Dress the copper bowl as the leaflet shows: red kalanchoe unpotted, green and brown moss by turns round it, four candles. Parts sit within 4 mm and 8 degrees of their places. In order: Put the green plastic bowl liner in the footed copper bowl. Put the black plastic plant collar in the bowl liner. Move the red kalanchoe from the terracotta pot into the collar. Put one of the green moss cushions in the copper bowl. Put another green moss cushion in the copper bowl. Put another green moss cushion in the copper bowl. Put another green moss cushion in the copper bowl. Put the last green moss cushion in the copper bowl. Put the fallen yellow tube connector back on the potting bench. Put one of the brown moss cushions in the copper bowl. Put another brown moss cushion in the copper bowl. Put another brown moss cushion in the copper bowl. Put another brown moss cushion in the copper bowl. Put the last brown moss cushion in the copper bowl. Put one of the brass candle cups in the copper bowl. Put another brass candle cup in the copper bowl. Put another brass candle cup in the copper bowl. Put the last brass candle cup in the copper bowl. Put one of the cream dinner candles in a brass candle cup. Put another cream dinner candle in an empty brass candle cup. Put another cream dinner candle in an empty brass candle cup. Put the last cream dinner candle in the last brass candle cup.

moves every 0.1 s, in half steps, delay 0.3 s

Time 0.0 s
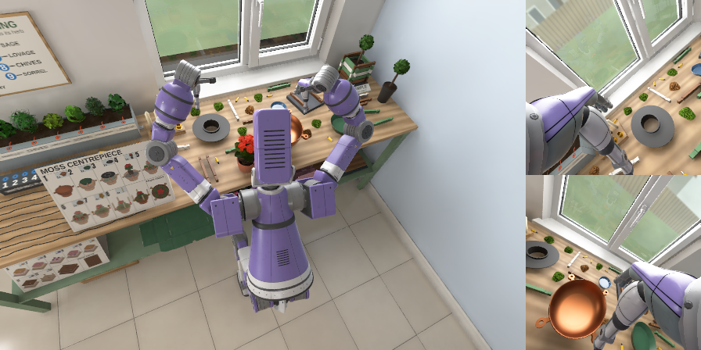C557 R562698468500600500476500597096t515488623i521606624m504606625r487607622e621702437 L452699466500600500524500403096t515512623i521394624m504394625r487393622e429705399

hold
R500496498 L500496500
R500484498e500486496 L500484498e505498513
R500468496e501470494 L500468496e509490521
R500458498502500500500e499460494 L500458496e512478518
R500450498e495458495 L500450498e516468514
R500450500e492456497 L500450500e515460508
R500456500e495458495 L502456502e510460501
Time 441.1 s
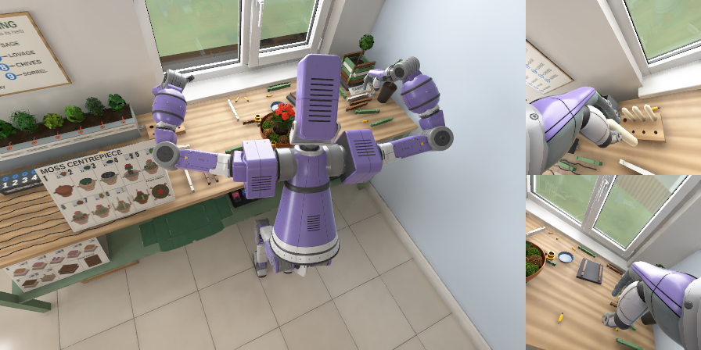C557 R641698492500600501471499596022t515521624i515573625m506543574r490540566e685686415 L420722476498600500580501439012t515467625i524440625m506438625r490457556e437704392

L608500504500530498500
L610502504498530498500e501500524
L612502504498532498500
L608500502500532498500
L606500502500530498500
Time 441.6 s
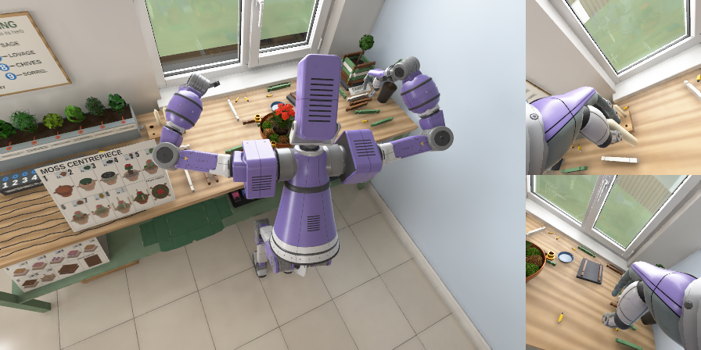C557 R641698492500600501471499596022t515521624i515573625m506543574r490540566e685686415 L449720476499600500561501421012t515467625i524440625m506438625r490457556e437704392

L608500502500528498500
L608500504500530498500
L604500505498530500500
L604500510498530500500e526502573
L599500521500528498500
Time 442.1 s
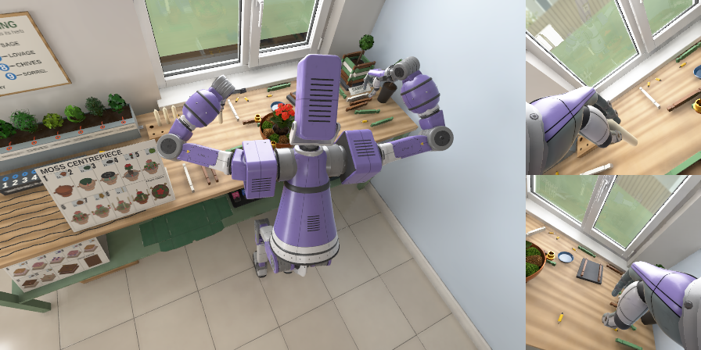C557 R641698492500600501471499596022t515521624i515573625m506543574r490540566e685686415 L478720476499600500536501407012t515467625i524440625m506438625r490457556e439705403

L595500535500530498500
L586502549500530498500
L582500563500530500500
L572500564500526500500
L554500552500520498500
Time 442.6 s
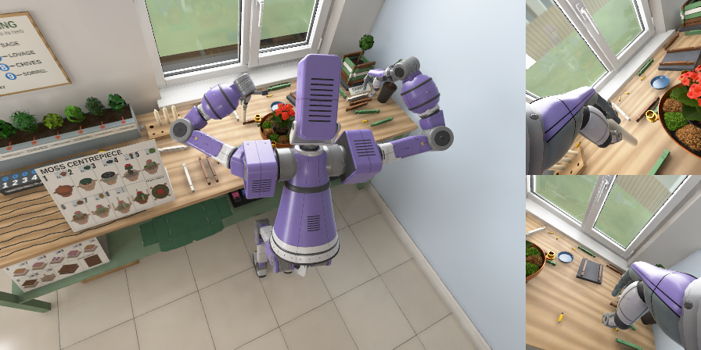C557 R641698492500600501471499596022t515521624i515573625m506543574r490540566e685686415 L505720482500600500509500400012t515467625i524440625m506438625r490457556e447707424

L535500535502514498500
L514500514
L502500502502502500500
hold
L500500500
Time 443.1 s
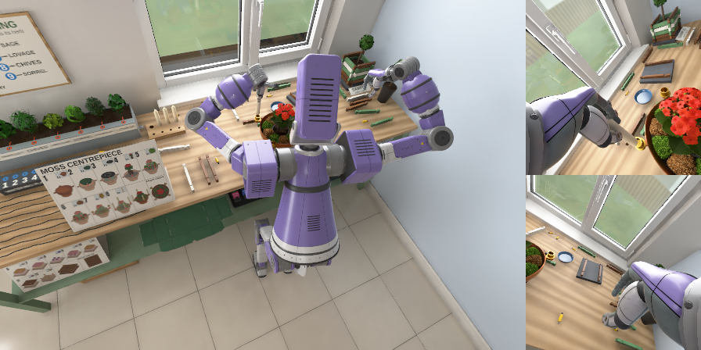C557 R641698492500600501471499596022t515521624i515573625m506543574r490540566e685686415 L520720496500600500489500401012t515467625i524440625m506438625r490457556e459708439

L500506502
L502516502
L502520502
L500516502
L500510500
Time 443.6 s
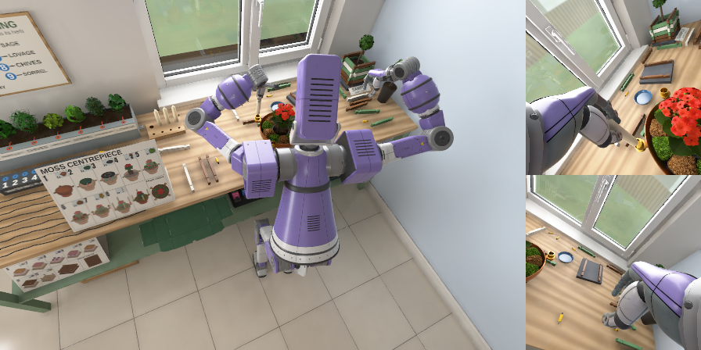C557 R641698492500600501471499596022t515521624i515573625m506543574r490540566e685686415 L520721496500600500489500401012t515467625i524440625m506438625r490457556e459708439

hold
L500502500
hold
hold
hold
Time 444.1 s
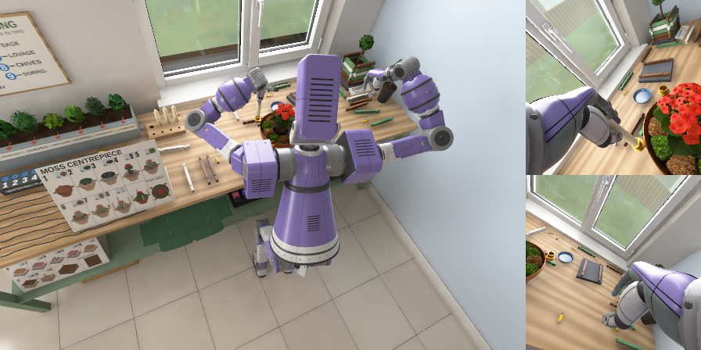C557 R641698492500600501471499596022t515521624i515573625m506543574r490540566e685686415 L520725496500600500489500401012t515467625i524440625m506438625r490457556e459710439

L500500498
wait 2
L500502500
L500506500
L500510500
L500512500t503488496m500506497
L500512500
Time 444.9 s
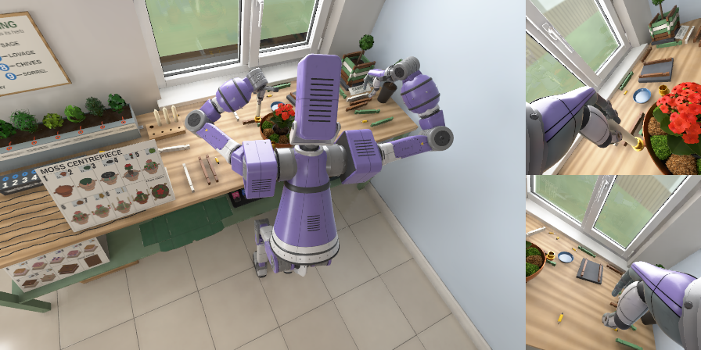C557 R641698492500600501471499596022t515521624i515573625m506543574r490540566e685686415 L520725496500600500489500401012t515467625i524440625m506438625r490457556e459710439

L500512500
L500510500
L500510500e496498496
L500512500
L500510500
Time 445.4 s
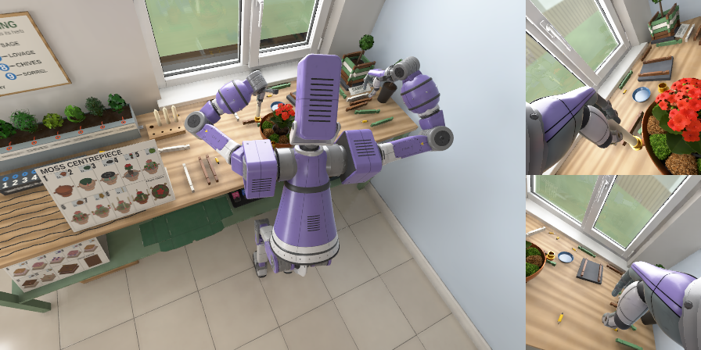C557 R641698492500600501471499596022t515521624i515573625m506543574r490540566e685686415 L520728496500600500489500401012t516467624i524440625m507439625r490457556e458712438

L500510500
L500506500
L500500500
hold
Lt501488497
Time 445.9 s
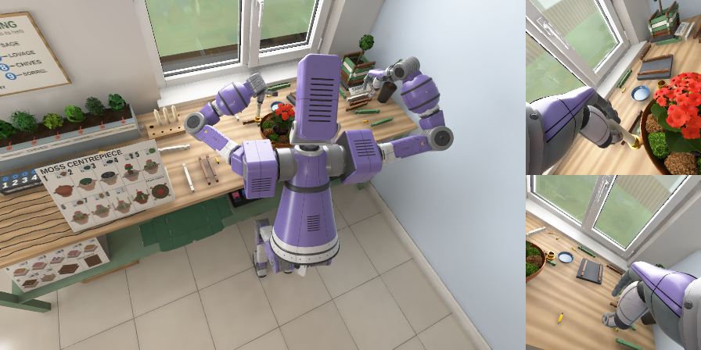C557 R641698492500600501471499596022t515521624i515573625m506543574r490540566e685686415 L520731496500600500489500401012t517467624i524440625m507439625r490457556e457713437

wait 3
Lm499505498
Lt500495498i499503499m500502499
Lt500501500i500499500m501500500
Lt500501500m501499500
Lt500501500i500498500m500498500
Lt500502500i500498500m500497500
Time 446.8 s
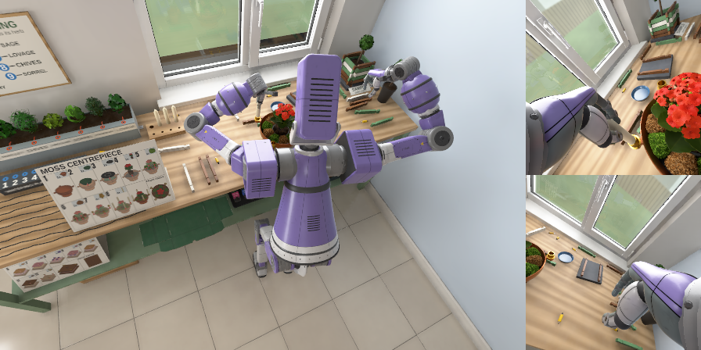C557 R641698492500600501471499596022t515521624i515573625m506543574r490540566e685686415 L520730496500600500489500401013t516468625i524440625m506439625r490457556e457713437

Lt500504500i500496500m500496500
Lt500509500i500490500m500491500r500502504
Lt499510500i500490500m500491500r500503506
Lr500502508
Lt499503500
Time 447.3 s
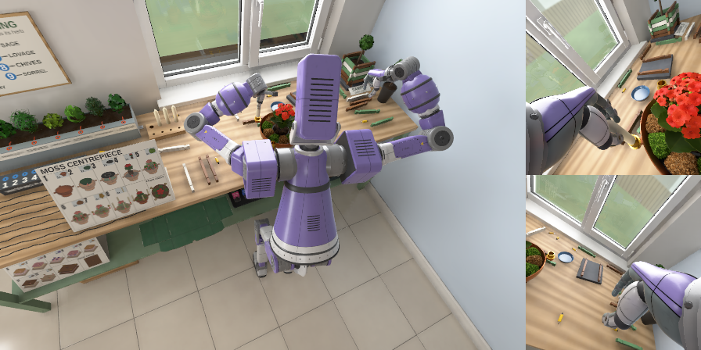C557 R641698492500600501471499596022t515521624i515573625m506543574r490540566e685686415 L520731496500600500489500401021t516472625i524436626m507434625r490457556e457713437

Lr500500504
hold
Lr500500502
Li499500500
hold
hold
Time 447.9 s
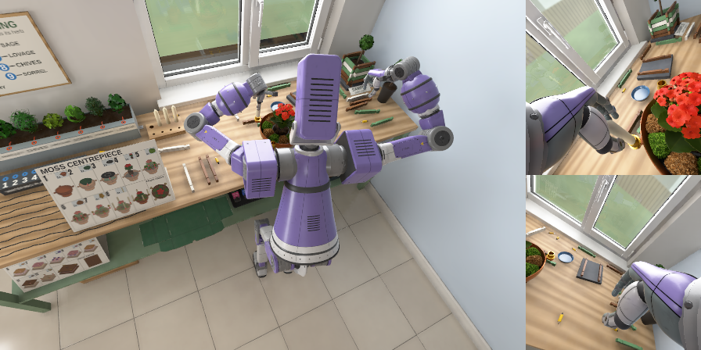C557 R641698492500600501471499596022t515521624i515573625m506543574r490540566e685686415 L520731496500600500489500401038t515480625i524427626m507426625r490460566e457713437

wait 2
L502478500
L502448500
L500434500
L500442500498500500500
L500462500
hold
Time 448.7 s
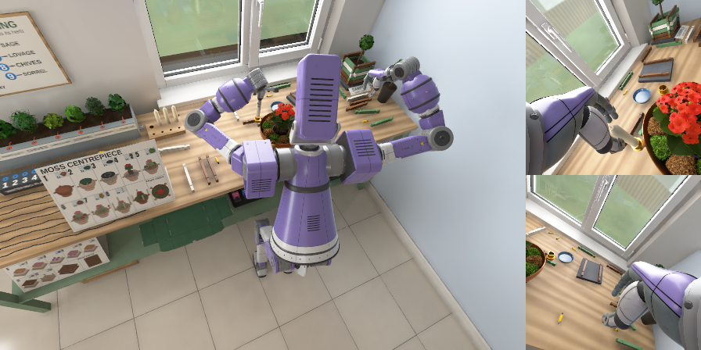C557 R641698492500600501471499596022t515521624i515573625m506543574r490540566e685686415 L521723496500600500489500401038t515480625i523427626m507426625r490460566e458710438

hold
hold
hold
L468508499500492500500
L432514500500480500500
L408518501500474500500
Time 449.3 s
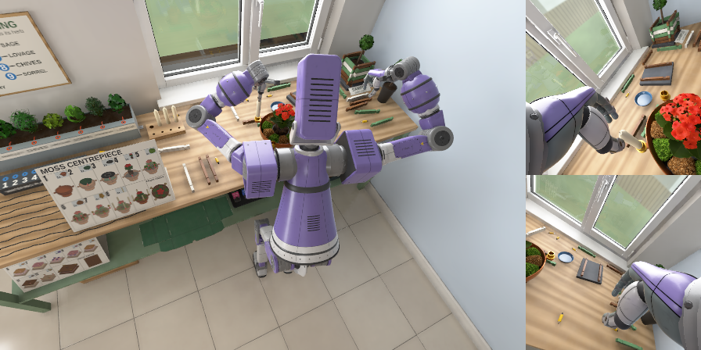C557 R641698492500600501471499596022t515521624i515573625m506543574r490540566e685686415 L520717496500600499489499401038t515480625i523427626m507426625r490460566e460706441

L402520503500472500500
L398524503500470500500e458502441
L396522502500468500500e464502445
L396522500500468502500e470504449
L396522500500470502500e472504447
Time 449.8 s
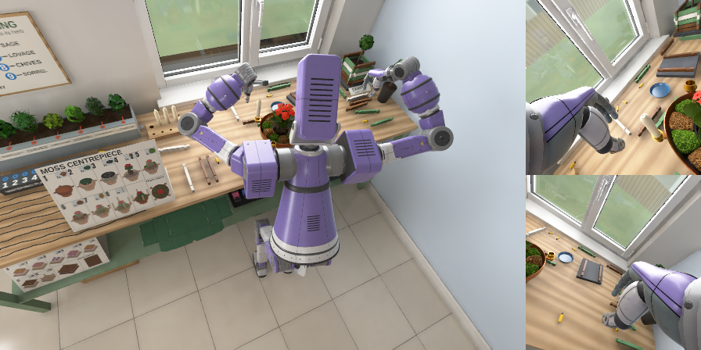C557 R641698492500600501471499596022t515521624i515573625m506543574r490540566e685686415 L503721496500600499507499400038t515480625i523427626m507426625r490460566e452708431

L396522502500470500500
L396522502502470500500
L396524500500468502500
L398522501500470502500
L400522503500470500500
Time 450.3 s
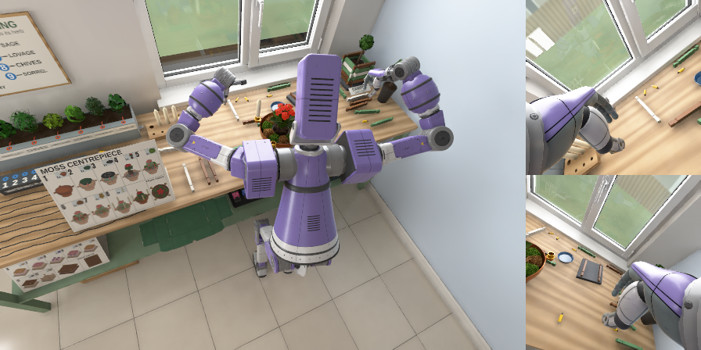C557 R641697492500600501471499596022t515521624i515573625m506543574r490540566e685686415 L475727496501600499535499406038t515480625i523427626m507426625r490460566e444709416

L398522503502470500500
L396522500502468502500
L396522500500468502500
L398522503500470502500e500498502
L398522503500470502500e502498506
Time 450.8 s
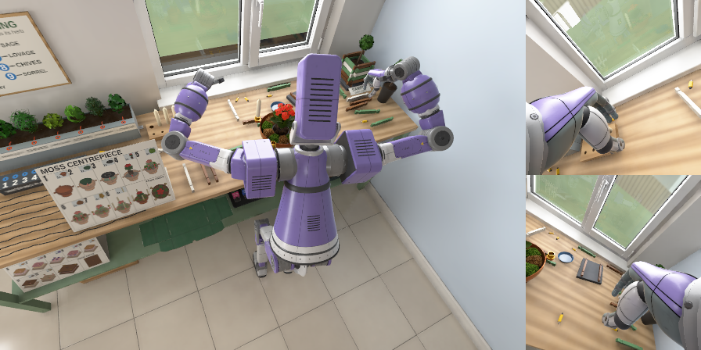C557 R641698492500600501471499596022t515521624i515573625m506543574r490540566e685686415 L446733497501600500560499420038t515480625i523427626m507426625r490460566e441710409

L396522502500470502500e504498510
L398522503502470502500
L398522503502470502500
L404520503500470502500
L420516503500474502500
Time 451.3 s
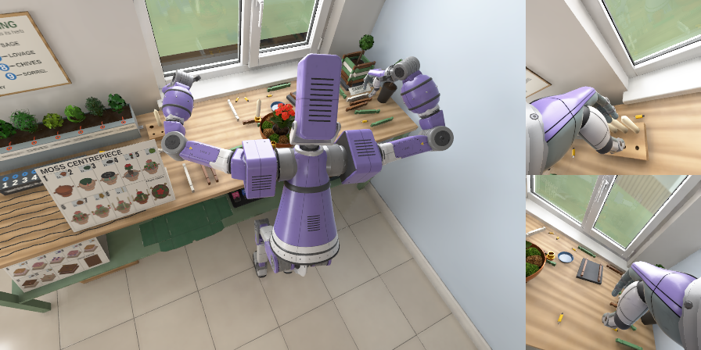C557 R641698492500600501471499596022t515521624i515573625m506543574r490540566e685686415 L418739497501600499581499441038t515480625i523427626m507426625r490460566e441710409

L442512504502482502500
L468506503
L492500502
L502500502500500502500
hold
